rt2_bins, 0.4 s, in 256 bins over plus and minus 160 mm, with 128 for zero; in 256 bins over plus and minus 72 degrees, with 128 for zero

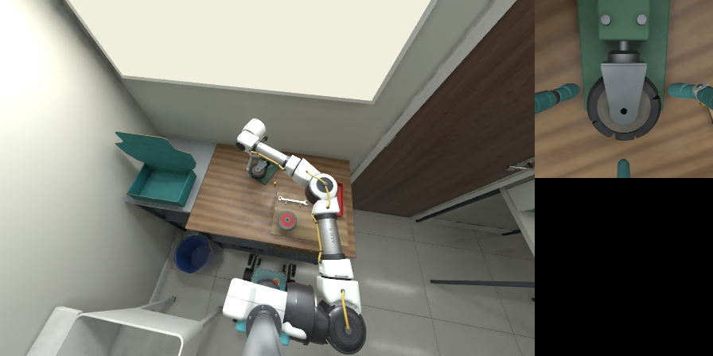R 627 193 111, 0 0 -100, -78 -62 0, 113, tips 0 -63 200, 55 31 200, -55 31 200. Camera 108 14 969, 47 11 -87, 23 -97 0

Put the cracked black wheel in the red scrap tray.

0 128 128 114 128 128 128 89 128 128 128 128 128 128 128 128 128
